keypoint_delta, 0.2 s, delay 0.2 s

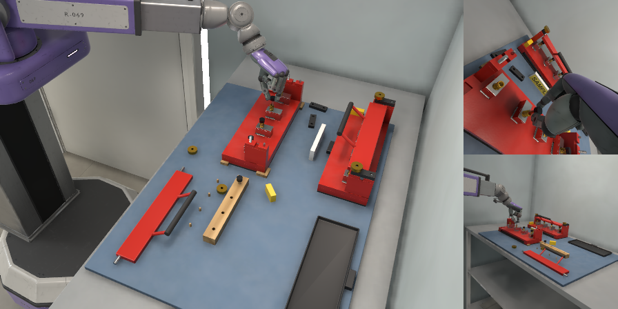R 112 711 970, -8 96 -28, 92 -4 -40, 0, tips 15 39 122, 16 64 122, 7 32 70, -8 29 64, -17 31 57. Base. Camera 820, 0 69 72, 100 0 0

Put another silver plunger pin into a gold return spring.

R500506500500500499500500499t501509497i501493498m500500500r500499500l500500501
